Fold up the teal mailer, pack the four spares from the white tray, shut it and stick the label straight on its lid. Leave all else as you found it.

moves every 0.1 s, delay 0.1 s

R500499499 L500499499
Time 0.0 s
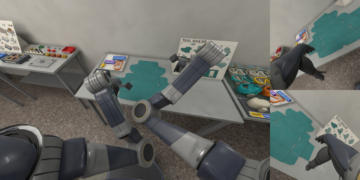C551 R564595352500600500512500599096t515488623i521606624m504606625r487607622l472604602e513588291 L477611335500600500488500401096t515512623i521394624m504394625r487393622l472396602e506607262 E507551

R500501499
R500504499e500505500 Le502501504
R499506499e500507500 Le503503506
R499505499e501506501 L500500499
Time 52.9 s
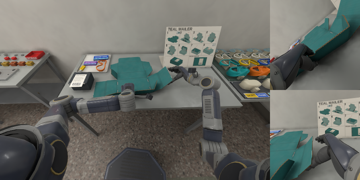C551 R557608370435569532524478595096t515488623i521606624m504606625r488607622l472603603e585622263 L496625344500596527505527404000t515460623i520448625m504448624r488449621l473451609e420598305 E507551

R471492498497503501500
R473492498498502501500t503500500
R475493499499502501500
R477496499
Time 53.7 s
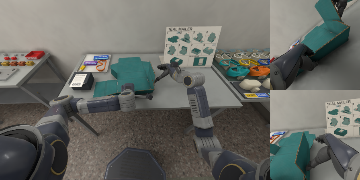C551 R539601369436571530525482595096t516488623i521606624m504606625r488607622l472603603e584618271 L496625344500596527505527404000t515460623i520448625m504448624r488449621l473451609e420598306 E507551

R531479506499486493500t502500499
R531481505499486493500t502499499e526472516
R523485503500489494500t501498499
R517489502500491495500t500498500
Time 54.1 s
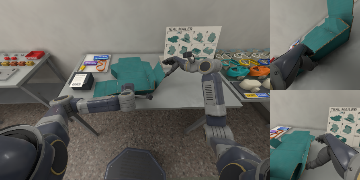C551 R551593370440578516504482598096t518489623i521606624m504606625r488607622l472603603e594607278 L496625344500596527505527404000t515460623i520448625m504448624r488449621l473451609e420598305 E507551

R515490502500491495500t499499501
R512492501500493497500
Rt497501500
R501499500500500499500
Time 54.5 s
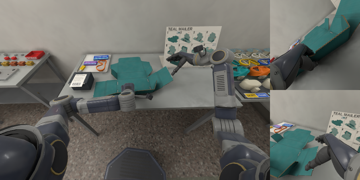C551 R558589371443581509491482598096t517487623i521606624m504606625r488607622l472603603e597602281 L496625344500596527505527404000t515460623i520448625m504448624r488449621l473451609e420598305 E507551

R499500500
hold
hold
hold
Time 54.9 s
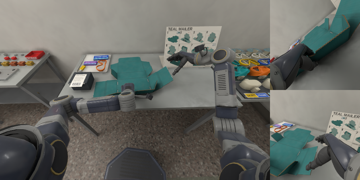C551 R558589371443582510491483598096t515488623i521606624m504606625r488607622l472603603e597602281 L496625344500596527505527404000t515460623i520448625m504448624r488449621l473451609e420598305 E507551

R499501501
hold
hold
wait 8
R488495499501493497500 L499505499t501491497i500506498m500502499r500501500
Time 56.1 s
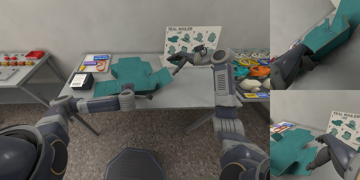C551 R558589371443582510492483598096t515488623i521606624m504606625r488607622l472603603e597602281 L496625344500596527505527404000t515460623i520448625m504448624r488449621l473451609e420598305 E507551

R478491498503487493500 L499500499t500499500i500501500m500501500r500501500
R474490497503485491500 L499491495499496500500t500501500i500499500m500499500r500499500l500499500
R474491495503485491500 L500480490500493500500t500502500i500498500m500497500r500497500l500497500
R474493495504485492500 L502468486500495500500t500503500i500496500m500496500r500495500l500496500e517490514
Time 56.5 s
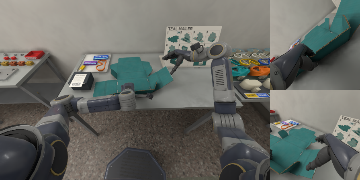C551 R549586369451587503472481594096t515488623i521606624m504606625r488607622l472603603e596596286 L495622342498597526509526404001t515463624i520446625m504447625r488448621l473450609e424597307 E507551

R474496495503485492500 L502461484t500507500i500491500m500491500r500492500l499489500e515485516
R474499495503485492500 L500464485500501500500t500517500i500483500m500484501r500482500l498481501e512487512
R474501496503485492500 L498472488501503500500t500523500i501477500m500479501r500479500l499476501e501472514
R474503496503485492500 L493481492502506500500t500525500i501475500m500479501r500477501l501472500e484464510
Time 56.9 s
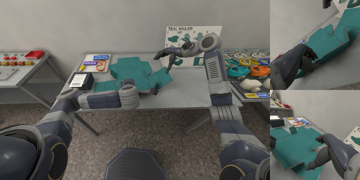C551 R538585367462593497448482584096t515488623i521606624m504606625r488607622l472603603e592591292 L496607336498597526511526404027t515475624i520433625m504433625r488433621l471434610e427589313 E507551

R474504495504485492500 L488489495502508500500t500515500m500482500l499481499e473478498
R474504495504485492500 L486494498501510500500r500489500l501490499e468493488
R474504495503485492500 L486497500502510500500l501498499e466499483
R474505495503485492500 L486498501503510499500e465499479
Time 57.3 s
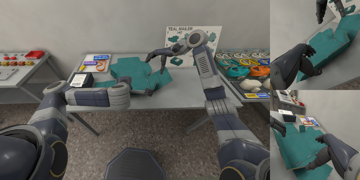C551 R527588366476597494428486568096t515488623i521606624m504606625r488607622l472603603e587587298 L491602335502596529498529404067t515494624i521412625m504412625r488413622l472411609e415583310 E507551

R475507495503485491500 L486498500502510499500e465501475
R475510495503485491500 L486499500502510500500e466504472
R475514495503485492500 L487499500502511500500l501501500e469508468
R475522495503485492500 L487499501502510499500e471510465
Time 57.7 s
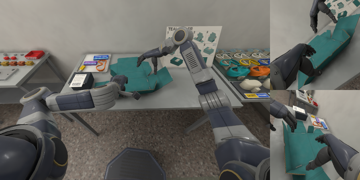C551 R518591364489599494415493551096t515488623i521606624m504606625r488607622l472603603e582583301 L486602336506595531485532406068t515495624i521412625m504411625r488411622l472410609e403583301 E507551

R476531495503486493500 L487499501503510499500e472505463
R480540496503488494500 L486499501503510499500l500501501
R485545497503491495500 L486500500502510499500
R490548497502494497500e495517494 L485501500502510500500l500499500
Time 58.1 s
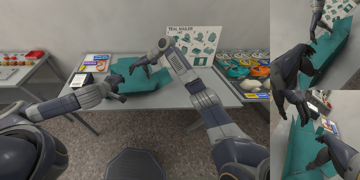C551 R508604363501600497405502532096t515488623i521606624m504606625r488607622l472603603e575585303 L480602337512594533471535411068t515495624i521412625m504411625r488411622l473411609e391585285 E507551

R496547498 L484503501502510500500
R500535498500499500500 L482508502502509499500
R500521498 L480514502502508499500
R500514499 L480518502
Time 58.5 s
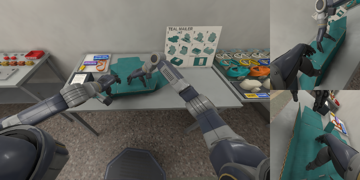C551 R505624363503600499403504526096t515488623i521606624m504605625r488607622l472603603e573593300 L472605338518592534457538418068t515495624i521412625m504411625r488411622l473410609e381583262 E507551

R502518499 L482520503
R502520499 L488517507e497498488
R502522499m500502502 L492511511500500500500
Rm500503503 L494503516
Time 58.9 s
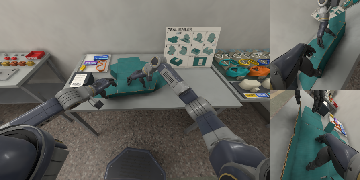C550 R504626364499600502403499526096t515487623i521606624m505605623r488607622l472603603e573596300 L465612341519592534455539420068t515495624i521412625m504411625r488411622l473410609e379582257 E507551

R502521498 L495497520
Rm499504504 L498494522
Ri500501500m499505504 L502493523
R502521498496500493500t500502501m498505504 L506493522
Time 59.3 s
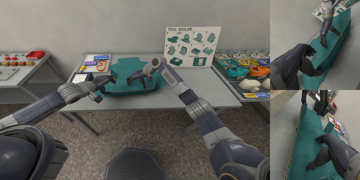C550 R504625364498600503404498526096t515487622i521606624m505604624r488607622l472603603e574596300 L463611349519592534455539420069t516496624i521412625m504411625r488411622l473410609e379578265 E507551

Rm498506503 L509494520
L513495517
Ri500501500m498507502 L517495514t499497501
L520496511
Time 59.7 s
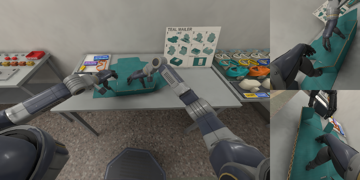C550 R504625364498600503404497526096t515488623i521605624m505604625r488607622l472603603e574596299 L468608357519592534455539420070t515496624i521412625m504411625r488411622l473410609e383579275 E507551

Rm497507502 L522497507e511505523
Rm497508502 L522498503t501497500e511505521
Rt501501500 L522500500t501497500e511507518
Rm497509501 L520502497t502497500
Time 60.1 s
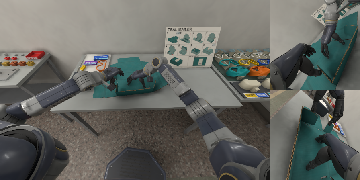C550 R504625364497600503404497526096t515488623i521606624m505604626r488607622l472603603e574596299 L478606358519592534455539420068t514495625i521412625m504411625r488411622l473410609e388581285 E507551

L514502496
Rm496509500 L498493501
Rt500500499 L483482507t502499500
Rm496509500 L477477507
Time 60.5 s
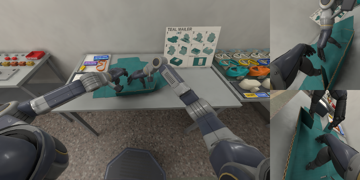C550 R505625364497600503403497526096t515489623i521606624m505605626r488607622l472603603e574596299 L481604358519592534455539420066t515493625i521412625m504411625r488411622l473410609e387579286 E507551

Rt500501500 L478478504t501501500e487475488
Rt500502501m495509500 L486487502t500502500e491483491
Rt501504501 L495496502
Rm495509499
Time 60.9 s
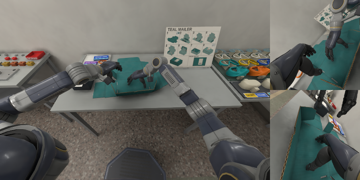C550 R505625364498600503403497526096t515488622i521606624m504606626r488607622l472603603e574597299 L474596359519592534455539420067t516494625i521412625m504411625r488411622l473410609e384572283 E507551

Rt501504501m496510499
Rt501503501
hold
Rm495509500 L498502503
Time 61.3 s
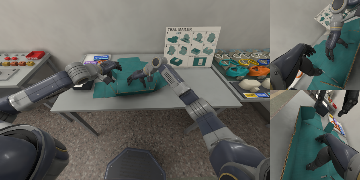C550 R505625364498600503403498526096t515489622i521606624m504606625r488607622l472603603e574596300 L474596359519592534455539420068t515494625i521412625m504411625r488411622l473410609e384572283 E507551

Rt501504501 L498503504
Rt501503501 L498504504
hold
Rm496509501
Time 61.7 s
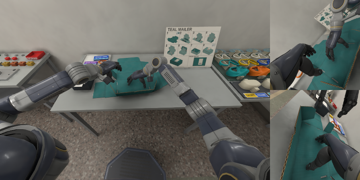C550 R505625364498600503403498526096t515489623i521606624m504606625r488607622l472603603e574596300 L473597359519592534455539420068t515494625i521412625m504411625r488411622l473410609e384573282 E507551

hold
Rm496510501 L499501502
hold
L498502503499501500500t500497500i500504500m500504500r499504500l499504500
Rt502503500 L495503509497508503500t500489500i500512500m500512500r499511500l499511500
L491504515496514506500i500512500m500512500r500512500l500511500
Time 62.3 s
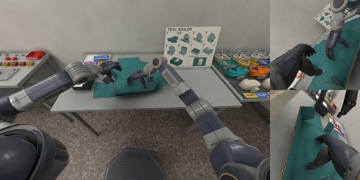C550 R505625364498600503403497526096t515489623i521606624m504606625r488607622l472603603e574596300 L473597360519593533453538420064t516493625i521414625m504414625r487414622l473413609e384572282 E507551

L490504518495516506500t499490500i500505500m500505500r500505500l500504500
L490504518495516506500t499497500i500504500m500504500r500504500l500503500
L490503518495517506500t500497500
L490504518495517506500i500503500
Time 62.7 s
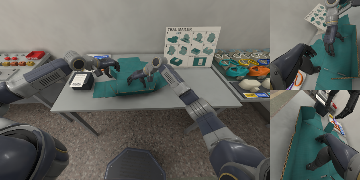C550 R505625364498600503403498526096t515490622i521606624m504607625r488607622l472603603e574596300 L469598366516596522432527432043t515482625i521424625m504424625r487423622l473422609e384562286 E507551

L491504517495517506500t501489498i500507499m500504499
L491504517495517506500t500499500i501500500m501500500
L491505517495517507500i500498500
L490505517496517507500m500499500
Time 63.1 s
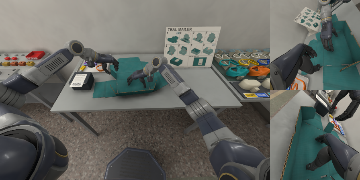C550 R505625364498600503403497525096t516490622i521606624m504607625r488607622l472603603e574596299 L464600374510599509413513453037t515479624i521427625m504426625r487425622l473423609e392565297 E507551

Rm496508500 L490505519496517507500t500502500
L490508521495516506500
L491516527496513505500
L492525531497510504500e535499527
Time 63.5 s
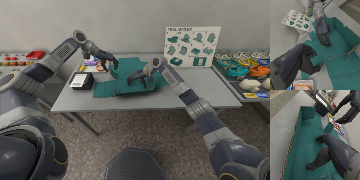C550 R505625364498600503403498525096t516490622i521606624m504607625r488607622l472603603e574596299 L460603382503600501403503475039t515480625i521426625m504426625r487425622l473423609e404564309 E507551

L494528521
L497524508500501501500
L497519502
Rm496507500 L499514501
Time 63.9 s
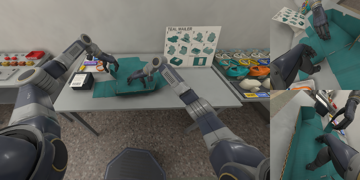C550 R505625364498600503403498525096t516490622i521606624m504607625r488607622l472603603e574596299 L459613387500600500402500480040t515480624i521426625m504426625r487425622l473423609e410566313 E507551

Rt501502501 L499508501
hold
R499522499 L499501502
Rt500503501m496508501
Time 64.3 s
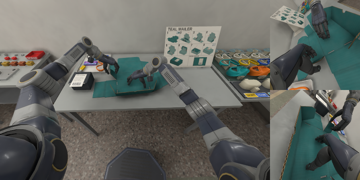C550 R505625364498600503403498526096t516489622i521606624m504606624r488607622l472603603e573596300 L459614387500600500402500479040t515480624i521426625m504426625r487425622l473423609e410567313 E507551

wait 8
L499502501
Rm496508501 Lt500495500i500504500m500505500r500506500l500505500
Rm496508502 L498501500
L499500499500499500500t500495500i500504500m500505500r500506500l500505500
L502499500t500495500i500504500m500505500r500506500l500505500
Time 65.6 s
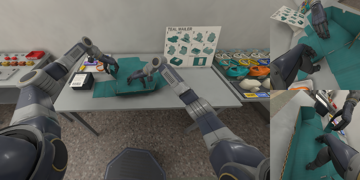C550 R504625364498600503403497526096t516489623i521606624m504606625r488607622l472603603e574596299 L459614387500600500402500479031t515476624i521429625m504430625r487430622l473427609e409567312 E507551

L504499502t500496500i500504500m500504500r500506500l500505500
L505500503t500496500i500504500m500505500r500506500l500505500
L506500503t500495500i500504500m500505500r500506500l500505500
L506500502t500495500i500504500m500505500r500506500l500505500
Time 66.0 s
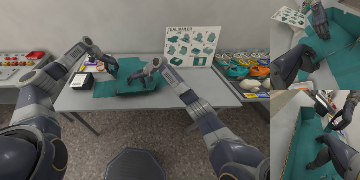C550 R505625364498600503403497526096t516489623i521606624m504606626r488607622l472603603e574596299 L461613387500600500402500478023t515472625i521434625m504435625r487437622l473433609e410567313 E507551

Rm495508500 L506500502t500495500i500505500m500505500r500506500l500505500
L505501502t500495500i500505500m500505500r500506500l500505500
Rt500503500 L505501502t500495500i500505500m500505500r500506500l500505500
L504501502t500494500i500505500m500505500r500505499l500505500
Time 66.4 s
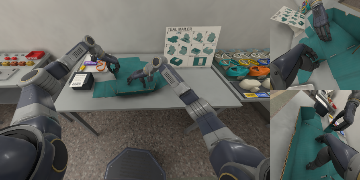C550 R505625364498600503403497526096t515490623i521606624m504606626r488607622l472603603e574596299 L464613387500600500402500478010t515466625i521440625m504443625r487445622l473440609e411567314 E507551

L503502502t500498500i500505500m500505500l500505500
L502502502t500500499i500505500m500505500r500501499l500505500
Rm496508500 L502502501i500505500
R499523500496502493500 L501501499t501487496i500504498m500502498r501502499l500504500e497497498
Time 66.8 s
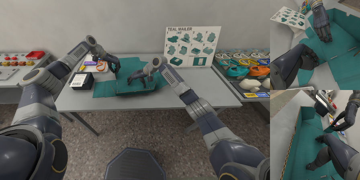C550 R505625364498600503403497526096t515490622i521606624m504607626r488607622l472603603e573596300 L466613387500600500402500479003t515466625i521446626m504448626r487447622l472446609e412567314 E507551

L500500495t503472490i499510495m501505497r501503499e493496496
R499523501496503493500t500503501 L500499491t506461481i499515491m501509494r501505498
R499523502495504493500m495508500 L501500488t506462480i499516492m501511494r501507497
Rm494506500 L501501485m501512494
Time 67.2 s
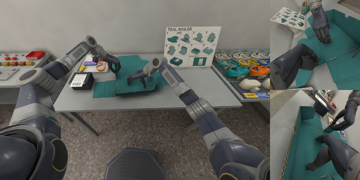C550 R504625364498600503404497528096t515488622i521606624m505609625r488607622l472603603e573596299 L467612384500600501402500479000t514461624i520449624m504448625r487447622l472449609e409566312 E507551

R500522500496502493500t499505501 L502503482
Rm495500501 L503506480t508464481
Rm496497502 L503510478t509464480i499516491
R502521500497502495500m496491503 L503514479
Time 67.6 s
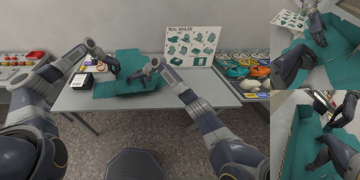C551 R504626365500600502404499529096t516487622i522606624m503618623r488607622l472603603e573596300 L467612379500600503402501478000t512461624i520449624m507448625r487447621l472450609e405567309 E507551

Rm498488504 L503518480t508463480i499516492m498509495r501504498l503502499e491507491
Rt499506501i497499500m499485505 L502521483e493507493
Rm500483505 L501521488
Ri496499500m501480505 L499518494
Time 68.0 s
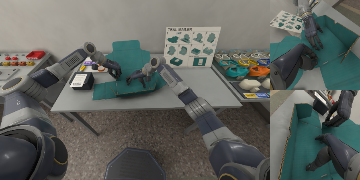C550 R504626365500600502404500529096t515487622i523606624m501619622r488607622l472603603e573596301 L469614372501600503402501479000t513459623i520447625m505448625r488449621l472449609e400569305 E507551

Rm501478505 L497514499497499500500
Rm502475505
Ri497498500m502473505
Rm503471505
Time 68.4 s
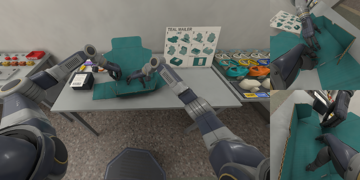C550 R504626365500600502404499530096t515486622i521606624m501618622r488607622l472603603e573596301 L469615370501600502402501479000t513458623i520446625m505447625r488449621l473450609e400569305 E507551

Rm503469505
Ri498497501m503468505
Ri499496501m503466505
Ri499494502m503464504
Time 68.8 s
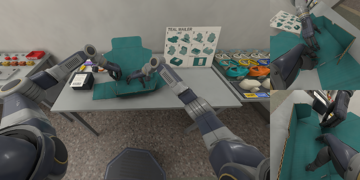C550 R503625365500600502405499530096t515486622i520605624m502616623r488607622l472603603e573596300 L470615370501600502402501479000t513458623i520446625m505447625r488449621l473450609e400569305 E507551

Ri499493502m503463504
Ri500493502m502464503
R505518497496498494500
R503508493496493493500t498505501i501495501
